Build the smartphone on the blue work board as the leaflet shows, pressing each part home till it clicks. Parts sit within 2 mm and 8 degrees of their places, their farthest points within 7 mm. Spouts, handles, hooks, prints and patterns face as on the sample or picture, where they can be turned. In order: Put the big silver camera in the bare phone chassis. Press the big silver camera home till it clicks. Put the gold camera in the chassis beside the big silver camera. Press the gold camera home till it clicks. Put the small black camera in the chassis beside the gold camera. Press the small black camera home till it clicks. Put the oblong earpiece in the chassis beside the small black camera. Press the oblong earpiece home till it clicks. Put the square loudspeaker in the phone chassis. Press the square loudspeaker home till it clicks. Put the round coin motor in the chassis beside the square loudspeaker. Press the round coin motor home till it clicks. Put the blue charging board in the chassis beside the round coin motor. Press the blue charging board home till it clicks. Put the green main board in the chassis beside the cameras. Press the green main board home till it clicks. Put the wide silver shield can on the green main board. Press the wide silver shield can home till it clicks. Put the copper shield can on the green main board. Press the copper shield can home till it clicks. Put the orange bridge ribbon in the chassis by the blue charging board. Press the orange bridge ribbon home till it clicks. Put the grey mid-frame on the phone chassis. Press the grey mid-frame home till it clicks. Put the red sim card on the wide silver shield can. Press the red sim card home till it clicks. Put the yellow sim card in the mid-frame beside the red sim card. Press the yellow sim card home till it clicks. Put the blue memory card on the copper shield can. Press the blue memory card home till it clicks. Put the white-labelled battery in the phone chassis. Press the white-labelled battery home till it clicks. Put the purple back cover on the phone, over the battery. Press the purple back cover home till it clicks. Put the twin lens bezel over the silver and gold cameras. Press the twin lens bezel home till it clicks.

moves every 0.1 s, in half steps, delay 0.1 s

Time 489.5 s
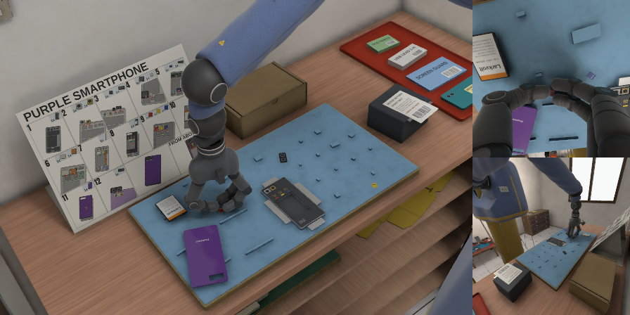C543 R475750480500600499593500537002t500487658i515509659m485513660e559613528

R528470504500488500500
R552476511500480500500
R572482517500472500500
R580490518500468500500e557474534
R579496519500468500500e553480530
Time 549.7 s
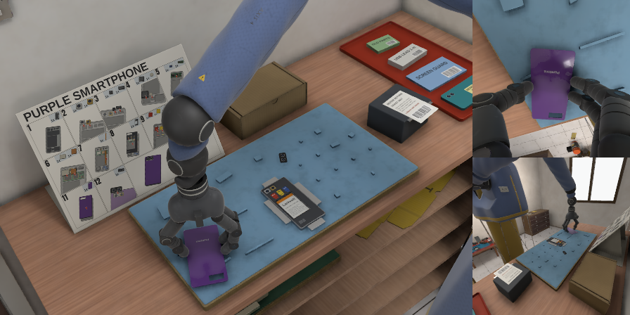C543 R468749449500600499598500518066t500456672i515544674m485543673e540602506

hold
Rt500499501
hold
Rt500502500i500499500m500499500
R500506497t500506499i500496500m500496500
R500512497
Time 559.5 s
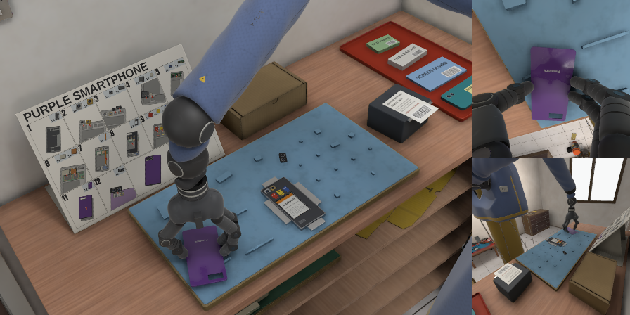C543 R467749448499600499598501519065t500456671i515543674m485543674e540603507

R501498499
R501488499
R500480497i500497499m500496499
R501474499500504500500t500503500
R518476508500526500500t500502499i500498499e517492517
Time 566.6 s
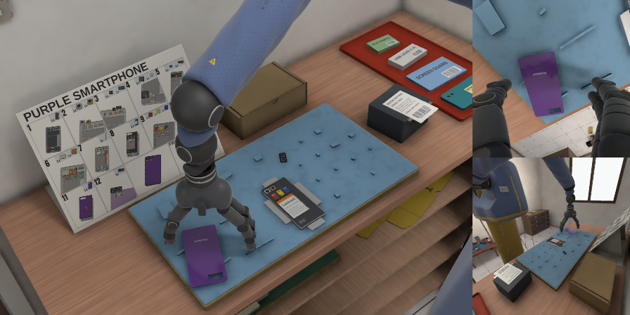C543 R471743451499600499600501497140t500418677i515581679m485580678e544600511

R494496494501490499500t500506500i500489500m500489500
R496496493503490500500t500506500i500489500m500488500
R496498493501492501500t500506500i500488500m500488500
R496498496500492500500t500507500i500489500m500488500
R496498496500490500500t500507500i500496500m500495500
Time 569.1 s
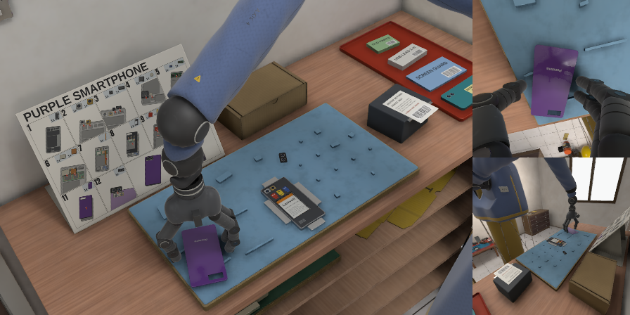C543 R467748448502600499596498527091t500442676i515556678m485556678e538602504

R501502499
hold
hold
Rt500505500i500496500m500496500
Rt500513500i500488500m500488500
hold
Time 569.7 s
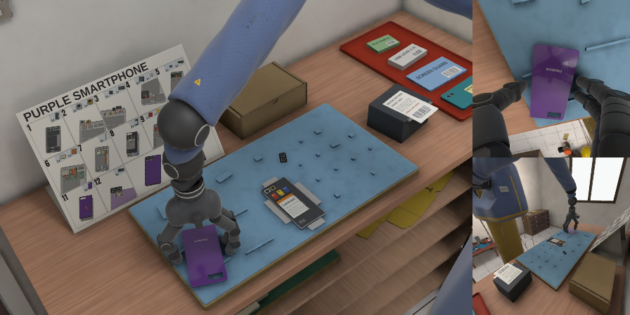C543 R467749448502600499596498527084t500447676i515553678m485552678e538602504

Rt500501500i500499500m500499500
Rt500503500i500498500m500499500
Rt500506500i500496500m500497500
Rt500509499i500494499m500494499
hold
Rt500509499i500492499m500493499
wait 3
R502496496
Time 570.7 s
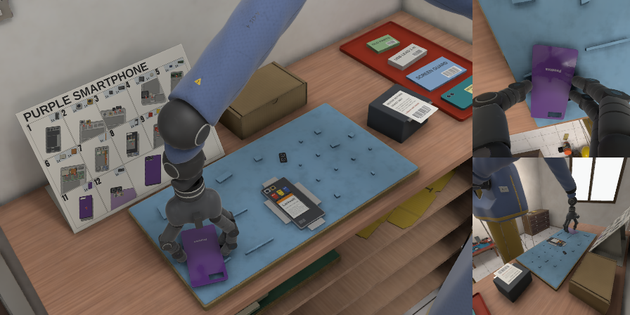C543 R467749448502600499596499527071t500453676i515547678m485546678e538602504

R502492496
R500484497
R503478500500504500500t500504500i500496500m500497500
R517478509500524500500t500504500i500495500m500496500e515492516
R531478518500548500500t500497501i500500501m500501501
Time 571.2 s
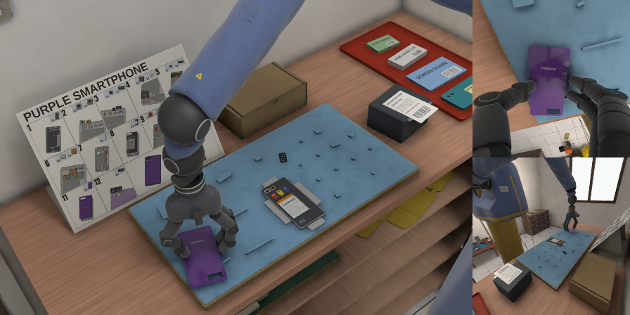C543 R467745448502600499597499523060t500459676i515542678m485541677e539600505

R543482525500568500500
R532490519500550500500
hold
hold
R499498496500500500500
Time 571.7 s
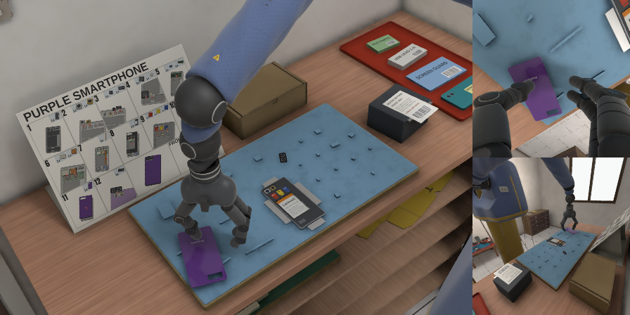C543 R474743453501600499599499486063t500457677i515542678m485542678e546601513

Rt500498500i500502500m500502500
Rt500490500i500510500m500510500
Rt500482500i500518500m500518500
Rt500479500i500524500m500524500
Rt500475500i500526500m500527500
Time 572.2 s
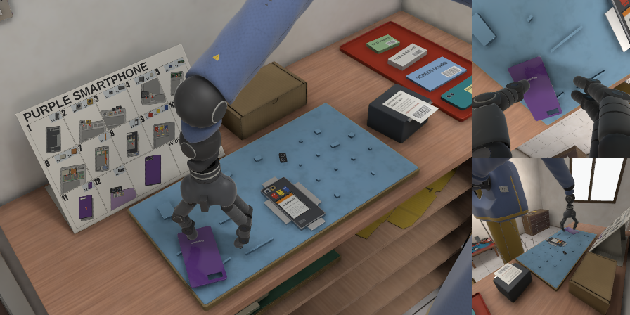C543 R474742453501600498599499486088t500444677i515555679m485555679e547601514

Rt500473500i500522500m500522500
Rt500476500i500523499m500523499
Ri500516499
hold
Rt500498500
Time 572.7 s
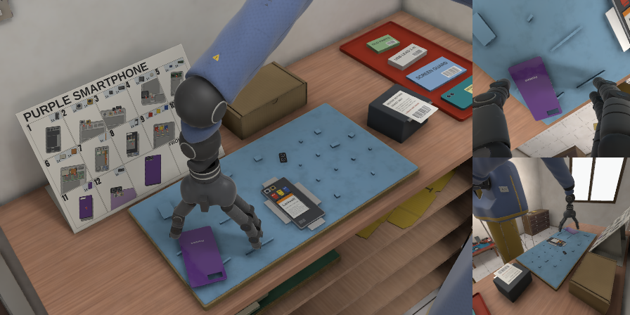C543 R474742453501600498599499486152t500409677i515590678m485590678e547601514

Rt500498499
R497498494500482500500
R493498493501456501500
R489496488501434501500
R488496487500422500500
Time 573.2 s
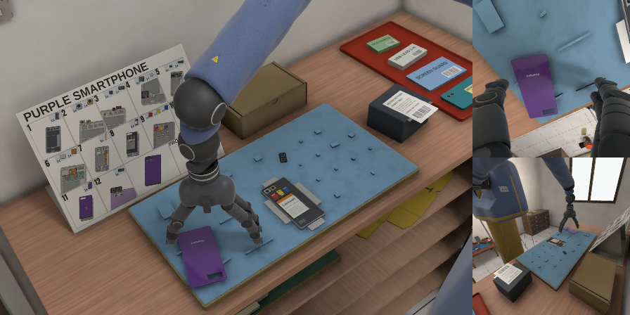C543 R473742452501600499599500517152t500408676i515591678m485590678e545598511

R486496488501416499500e478468463
R486498488501414501500e478466460
R488498487501414501500e483464461
R489498486500414500500e483468461
R488496487500416500500e484470463
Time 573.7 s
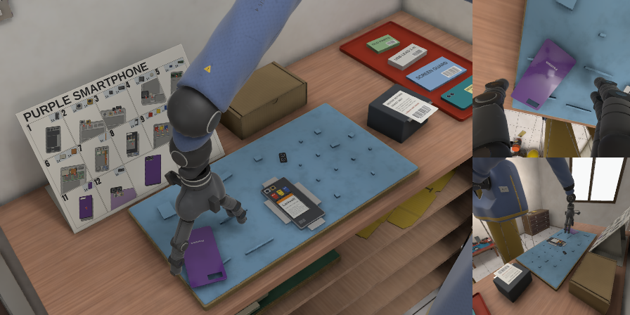C543 R469742449501600500554500584152t500408676i515591678m485590678e539588499

R488498490499416501500e485474464
R486498488499418501500e492502488
R489498488500424500500e499536520
R493500493500440500500e501542524
R494502494500456500500e500532517
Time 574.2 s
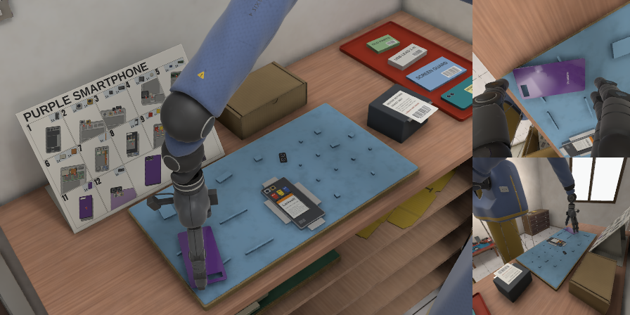C543 R466743446500600499484501599152t500408676i515591678m485590678e538589498

R497500494500474500500e500522511
hold
hold
hold
R501510499
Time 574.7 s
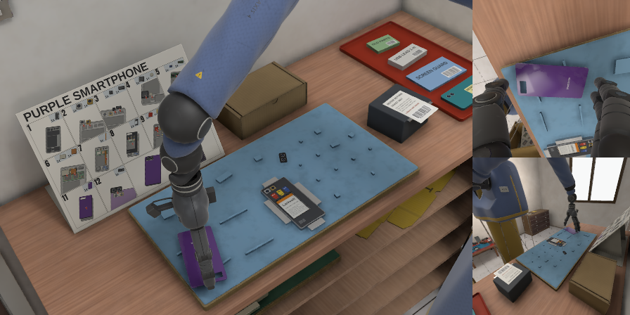C543 R466743446500600499473501596152t500408676i515591678m485590678e538591499

R501522499503502500500
R501522499
R501516499
R501510499
R500506500
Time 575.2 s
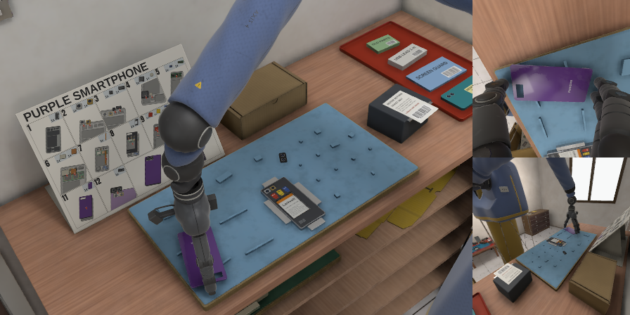C543 R466748446500600500474500596152t500408676i515591678m485590678e536595498

R500502503
R500498506
R498498504
R499502501
R500502500
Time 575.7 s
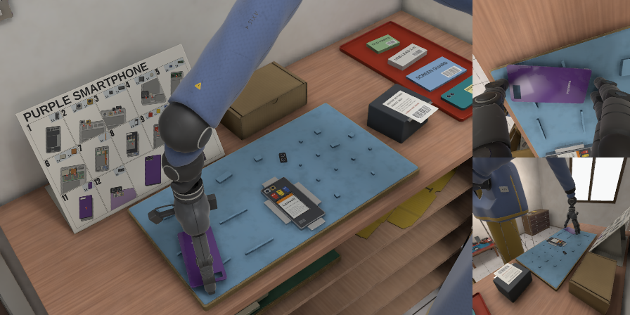C543 R465749447500600500474500597152t500408676i515591678m485590678e536596499

R500502500
hold
Rt500501501
hold
hold
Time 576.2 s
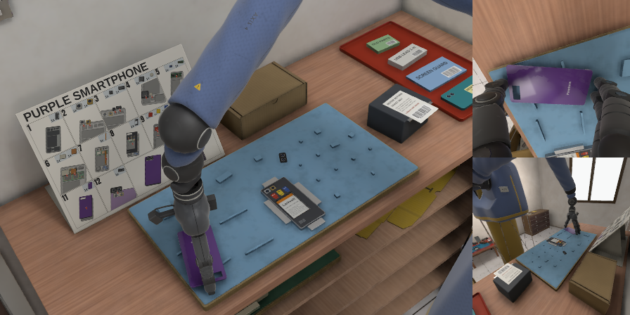C543 R465749447500600500474500597152t500407676i515591678m485590678e536596499

hold
R503500497t500506500i500495500m500495500
R502500496500500500500
Ri500495500m500495500
Rt500505500i500495500m500495500
Rt500500501i500494500m500499500
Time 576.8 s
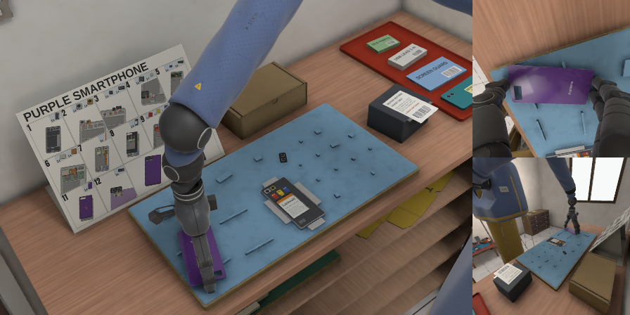C543 R465749447500600500474500597151t500412676i515586678m485585678e536596499

Rt500503502i500498501m500498501
Rt500507503i500497502m500496502
hold
Ri500496502
R501498499m500495501
R501496499
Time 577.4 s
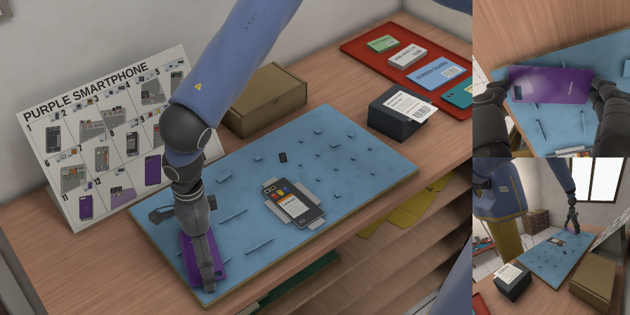C543 R466749447500600500474500597150t500413677i515585678m485585678e536596499

R501494499
R501492499
R500490497
R500488497
Ri500494501
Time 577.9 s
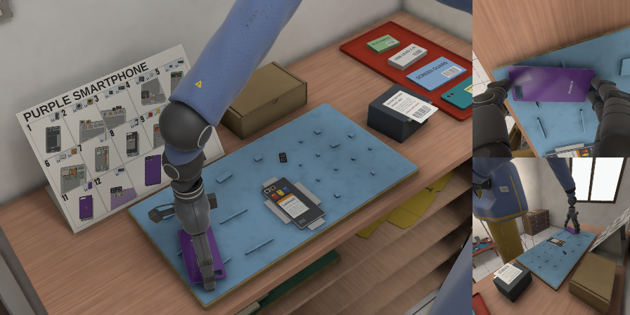C543 R466747447500600500474500597143t500417678i515583679m485581679e537595499

Ri500497500m500498501
Rt500501500
Rt500502500i500499500
Rm500499500
Rt500498500i500502500m500502500
R500496500t500493499i500507499m500507499
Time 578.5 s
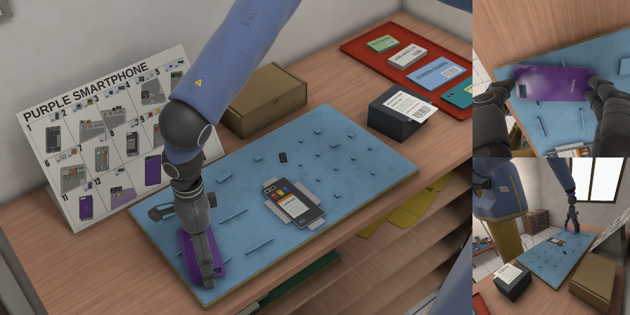C543 R466747447500600500474500597138t500419679i515580679m485580679e537595499

Rt500490498i500509499m500510499
R500498497t500492498i500507499m500508499
hold
Ri500501500
hold
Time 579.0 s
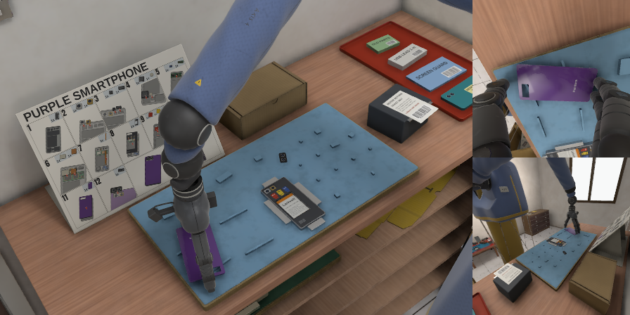C543 R465747447500600500474500597152t500408676i515590678m485591678e537594499

hold
R500498503500498500500
R498500507
R500506506
R501510499
R503508494
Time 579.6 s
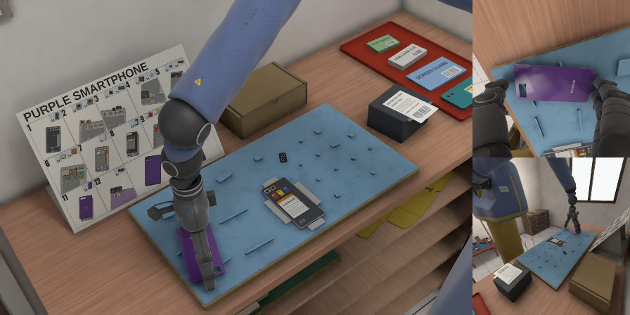C543 R465748448500600500473500596152t500408676i515590678m485591678e537596499

R503502492
R503498486
R505498479
R506498478
R506498478
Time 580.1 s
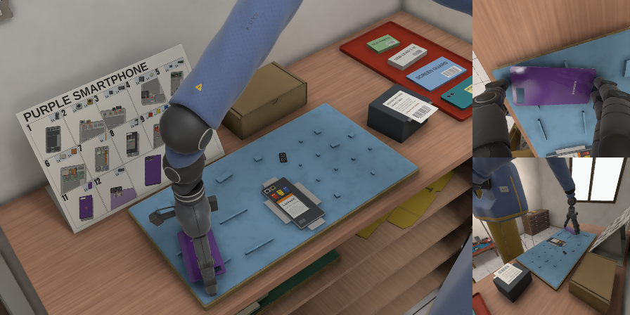C543 R466749445500600500473500596152t500408676i515591678m485591678e535596498

R506498478
R506500480
hold
R500498497m500498501
R500498500m500497501
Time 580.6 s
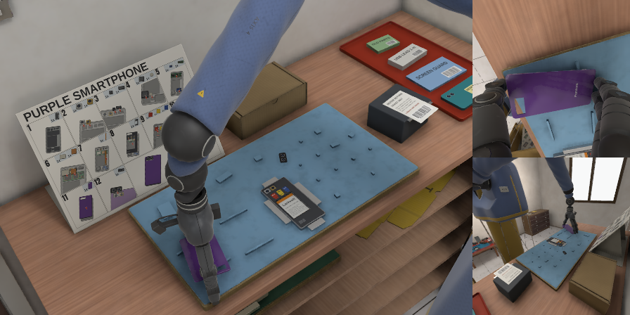C543 R467749441500600500473500596152t500408676i515591678m485592677e535596497

hold
Rm500497501
Rm500497501
hold
hold
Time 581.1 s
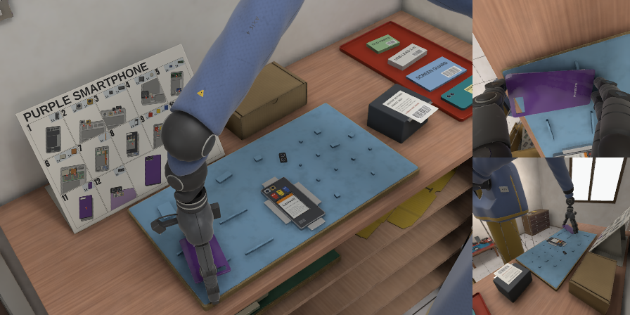C543 R467749441500600500473500596152t500408676i515591678m485591678e535596497

Rm500497501
hold
R500496497
hold
R501494499m500497501
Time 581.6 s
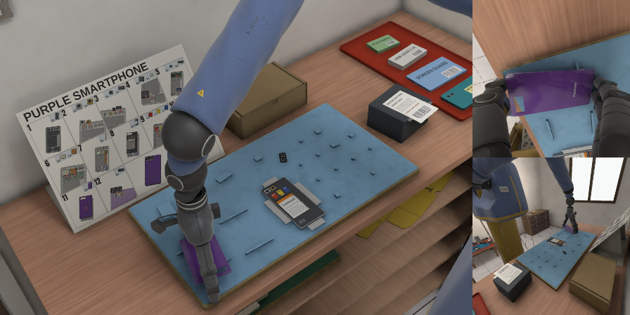C543 R467749441500600500473500596152t500408676i515591678m485591678e535596497

R501494499
R500494497m500497501
R499494499m500501500
R500492500
hold
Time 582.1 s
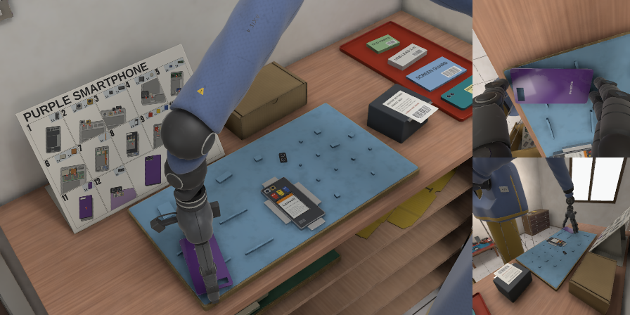C543 R467748441500600500473500596152t500408676i515591678m485589678e535595497

R500494500m500501500
R500494503
hold
hold
R501500499500498500500
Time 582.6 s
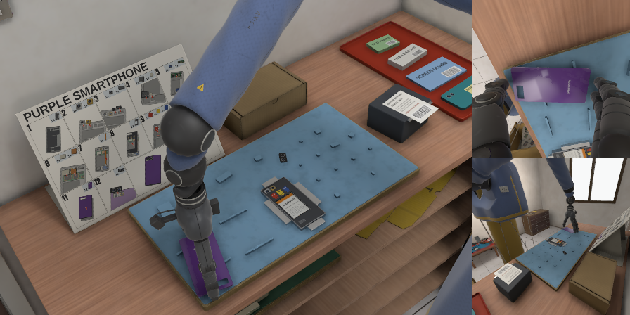C543 R467747442500600500473500596152t500408676i515591678m485591678e536594498

R504500496500494500500
R507502496500492500500
R506508497500494500500
R503510497
R502506496
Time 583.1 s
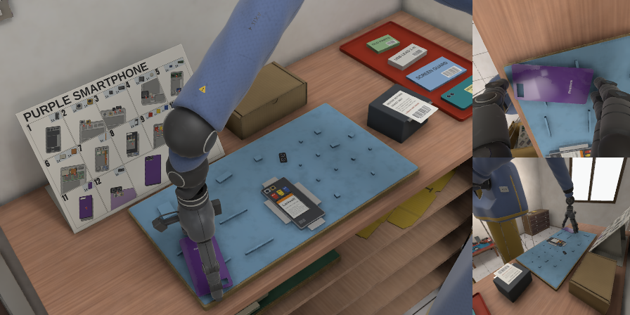C543 R468749442500600499468501595152t500408676i515591678m485591678e535595497

R503502494
R504500490
R503498486
R503498486
R503500489
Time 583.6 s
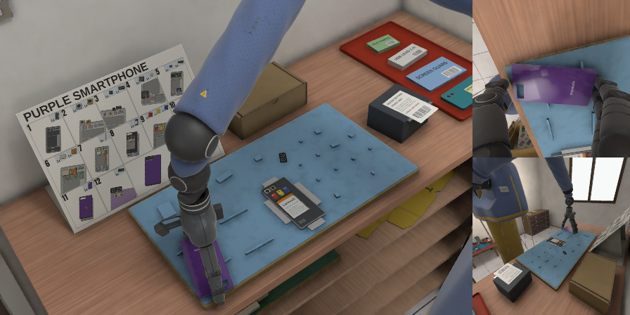C543 R469749440500600500468500595152t500408676i515591678m485591678e535596497

R503500492503498500500
R503502494504498502500
hold
Rm500497501
hold
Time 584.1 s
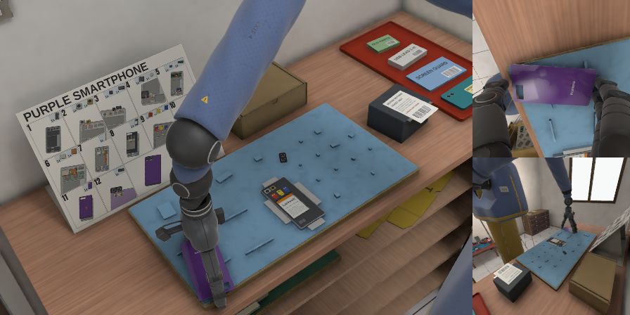C543 R469750439500600502468498595152t500408676i515591678m485593677e534595495

Rm500496501
R500498497
R496498498500498500500m500495501
R494498500500494500500m500495502
R492498500500492500500
R493498498500492500500
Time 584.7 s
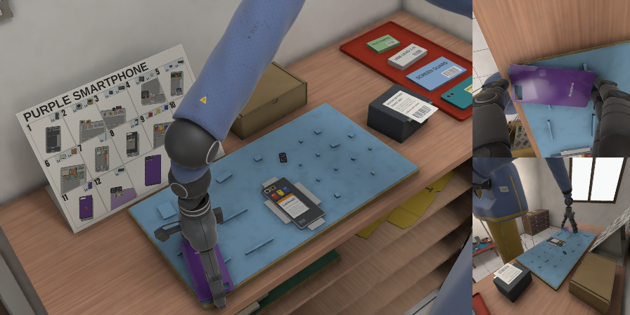C543 R468750439499600502465498594152t500408676i515591678m485589678e533595494

R496498498500494500500m500499501
hold
Rm500501500
hold
hold
Rm500502499
R503500500
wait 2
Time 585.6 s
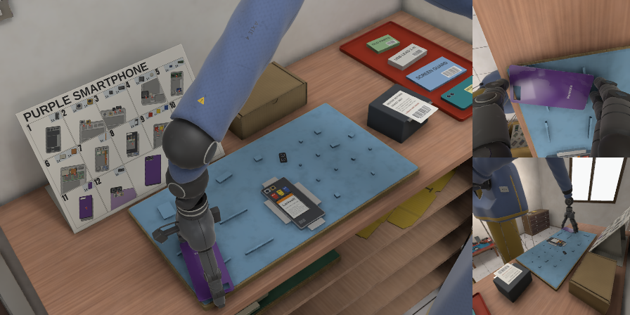C543 R467750439499600502461498592152t500408676i515591678m485590678e533595494

Rm500501500
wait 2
Rt500506500i500495500m500495500
Rm500494500
Rt500505500i500495500
Rt500499500i500500501m500495500
Ri500500501m500495500
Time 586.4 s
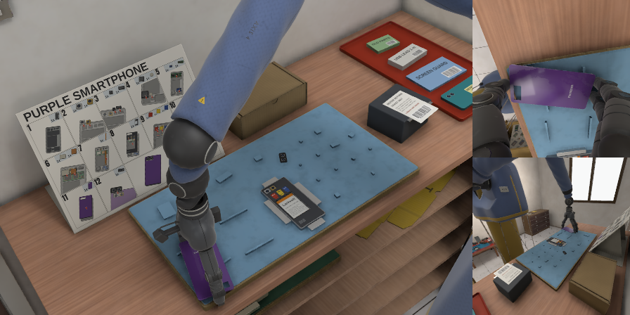C543 R468750439499600502461498592152t500412676i515587677m485586678e533595494

Rt500502501i500497501m500499500
Rt500508502i500494501m500499501
Rt500508503m500498502
Rm500496502
Rt500506502i500494502m500495502
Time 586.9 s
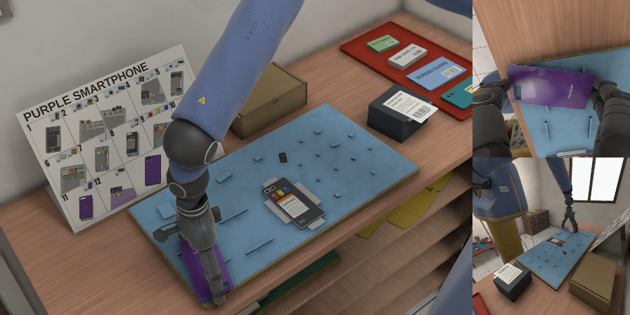C543 R468750439499600502461498592151t500413677i515587678m485586678e533595494

hold
hold
R500496497
R500494497
R501492499
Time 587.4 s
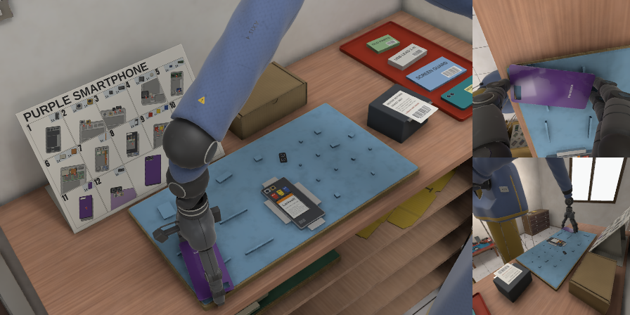C543 R467750439499600502461498592151t500413677i515587678m485585678e533595494

R501490499
R501488499
R501488499
R500492497
hold
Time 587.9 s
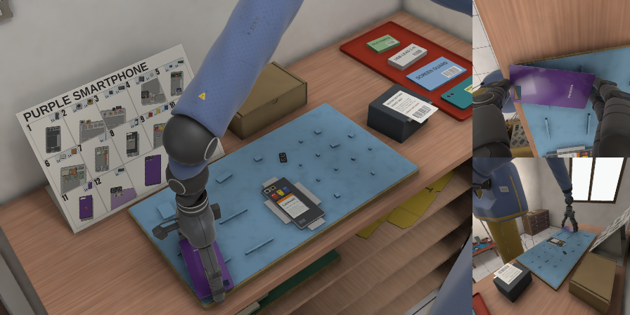C543 R468747439499600502461498592151t500413677i515586678m485585678e534593494

hold
hold
R512492510500520500500
R525486520499540499500
R536488526499554499500
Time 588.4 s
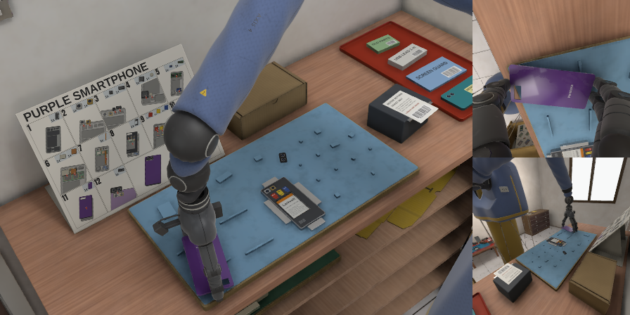C543 R470746441500600501476499597151t500413677i515586678m485585678e536594498

R542492532500564500500
R542492532500566500500
R542494532499566499500e537518550
R543496531499568499500
R542496532499568499500
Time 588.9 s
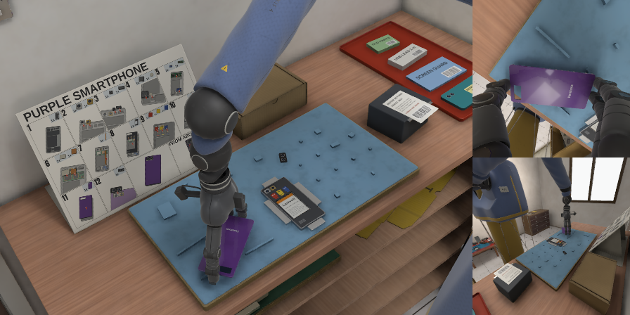C543 R482745451501600500539499592151t500413677i515586678m485585678e547598513

R542496532499568499500
R542498535501568499500
R542498532500566500500
R540498531500566500500e547522546
R542498532499568499500e548516542
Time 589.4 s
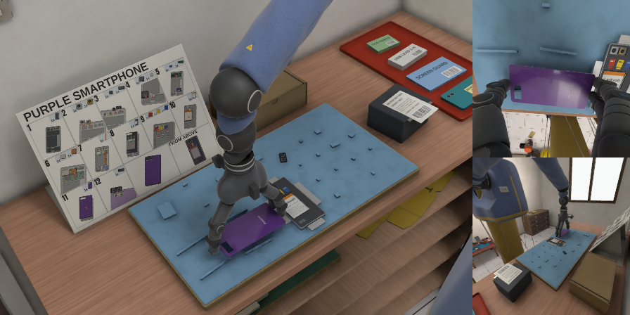C543 R493744461501600498587500549151t500413677i515586678m485585678e560604528

R542498532499568499500
R542498532500566500500
R540498531500566500500
R542500532500568500500
R542500532500568500500e553522535
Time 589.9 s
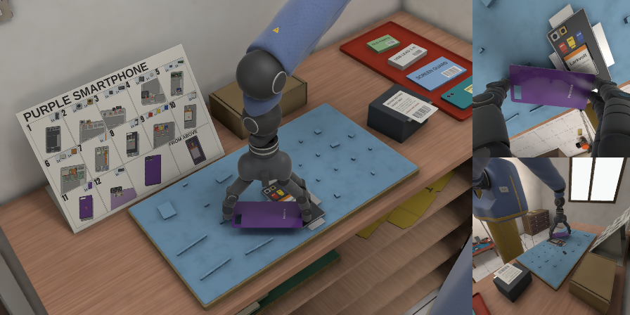C543 R505744471499600497599500485151t500413677i515586678m485585678e576610539

R540500531500566500500e554516534
R540502531499566499500e554516531
R539502529499562499500
R535502528500556500500
R528504521501542499500
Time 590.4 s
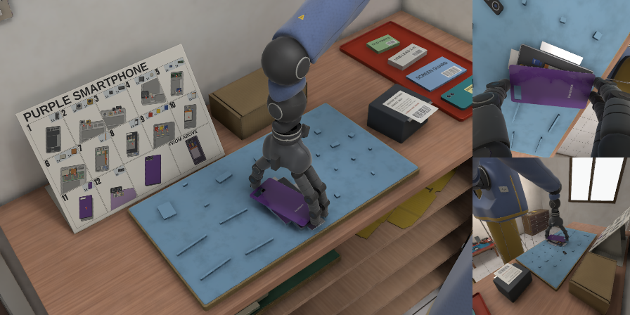C543 R515745480498600497572500431151t500413677i515586678m485585678e590614548

R518506513501528499500
R507502504500514500500
R501500499500504500500
hold
hold
